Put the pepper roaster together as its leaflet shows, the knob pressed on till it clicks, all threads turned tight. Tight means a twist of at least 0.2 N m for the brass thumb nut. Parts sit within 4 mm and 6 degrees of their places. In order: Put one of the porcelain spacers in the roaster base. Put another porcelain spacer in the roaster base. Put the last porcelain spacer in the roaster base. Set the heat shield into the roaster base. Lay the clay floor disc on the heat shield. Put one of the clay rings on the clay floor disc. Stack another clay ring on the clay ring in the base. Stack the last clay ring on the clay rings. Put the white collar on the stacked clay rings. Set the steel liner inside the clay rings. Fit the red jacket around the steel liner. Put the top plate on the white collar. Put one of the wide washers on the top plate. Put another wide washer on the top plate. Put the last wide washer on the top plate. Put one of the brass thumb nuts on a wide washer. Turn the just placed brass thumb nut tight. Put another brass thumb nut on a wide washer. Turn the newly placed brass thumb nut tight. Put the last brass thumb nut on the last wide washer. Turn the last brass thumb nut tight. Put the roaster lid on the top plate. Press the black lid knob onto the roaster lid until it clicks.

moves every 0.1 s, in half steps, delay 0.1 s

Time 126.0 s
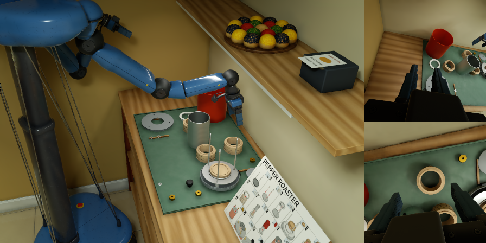C533 R566745631520598505527499404091e475696618 L430677732584555506515487402028e358718709

R500536500e500540500 L498536501e501540502
R500538500e500540500 L500538500e501540502
R500540500e500540500 L500540500e500540500
R500540500e500540500 L500540500e500540500
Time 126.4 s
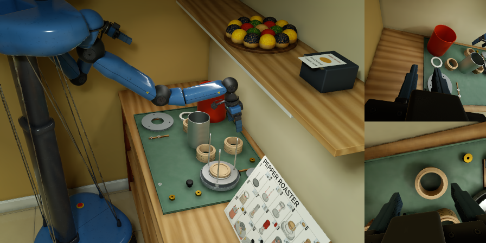C533 R566754631520598505527499404091e475705618 L430686732584554506515487402028e358728709

R500538500e500540500 L499538498e501538502
R500532500e500540500 L499532498e506536504
R498522501e502536499 L500522500e511530510
Le508514508
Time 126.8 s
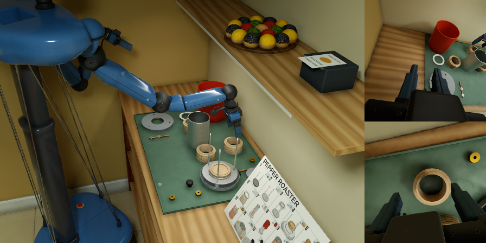C533 R566762631520598505527499404091e475714618 L430695732584555506515487402028e358736709

hold
L497500499
R499502498
hold
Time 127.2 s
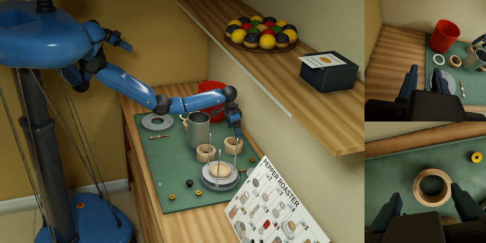C533 R566763631520598505527499404091e475716618 L430696732584555506515487402028e359738710

R501500497
R502500486
R505500476503502501500
R503500481
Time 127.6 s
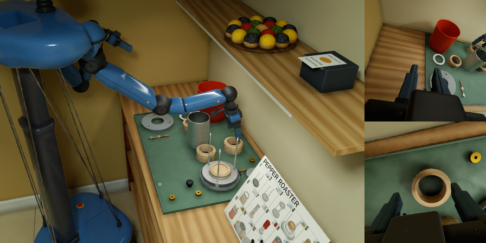C533 R566764630520598505527499404091e476716617 L430696732584555506515487402028e359738710

hold
hold
hold
hold
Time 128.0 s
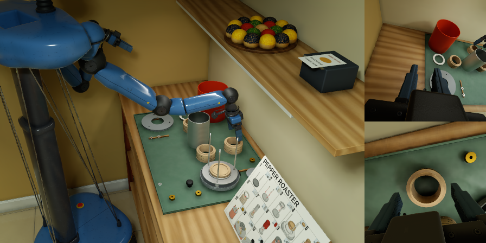C533 R567764627520598506527501404091e476715616 L430696732584555506515487402028e359738710

hold
R504522500
R508542503499502498500
R506546504
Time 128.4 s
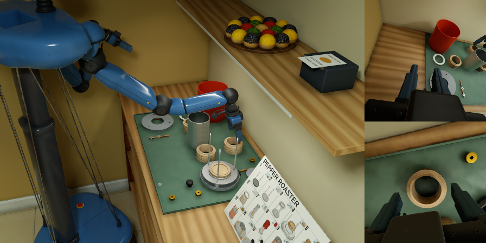C533 R567766627520598506527501404091e476715616 L430696732584555506515487402028e359738710

R503540503
R503524501
R500506500
hold
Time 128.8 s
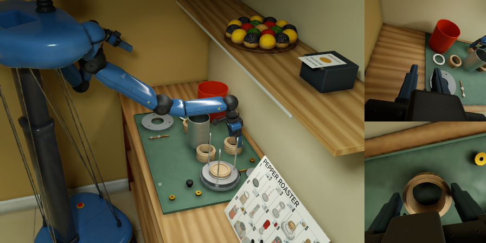C533 R568774628520598505526500403091e477715616 L430696732584555506515487402028e359738710

R499500498500500500480
R500500500
hold
hold
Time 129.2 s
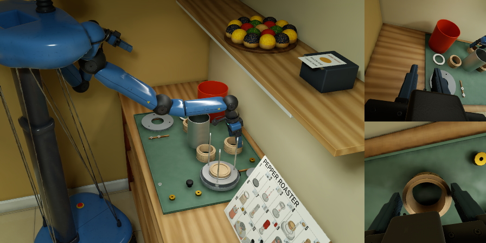C533 R568774628521598505526500403089e476715616 L430696732584555506515487402028e359738710

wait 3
R500500500500500500492
hold
hold
R499476503
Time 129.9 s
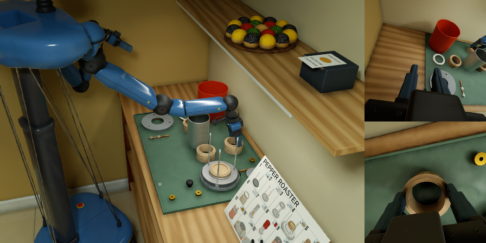C533 R568774628520598505526500403078e477715616 L430696732584555506515487402028e359738710

R496452506
R486430517501498493500
R472416530505498487500
R462410543506500484500
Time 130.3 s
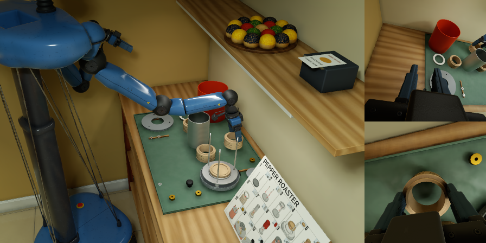C533 R567765630522597506526500404078e475717617 L431696732584555506515487402028e359738710

R457410550507500482500
R454414553509498481500
R452416554509498481500
R452416554507498482500
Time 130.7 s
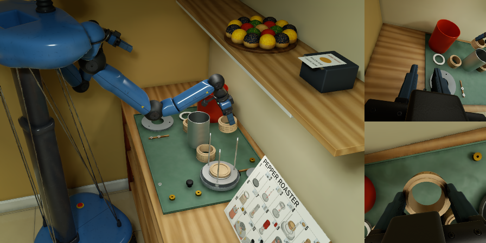C533 R558746640535593511527501404078e466725620 L430696732584555506515487402028e359738710

R450414555508498479500
R448414551508498479500
R446414550509500481500
R444418551509500481500
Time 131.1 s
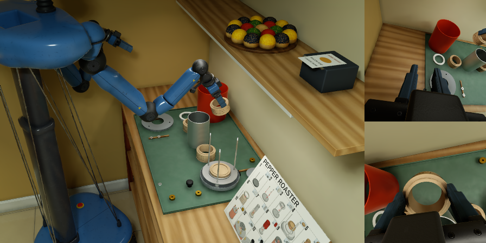C533 R547728652549585517529503404078e460729625 L430696732584555506515487402028e359738710

R447422548507498482500
R458436538506498484500
R470452526506500489500
R485474515
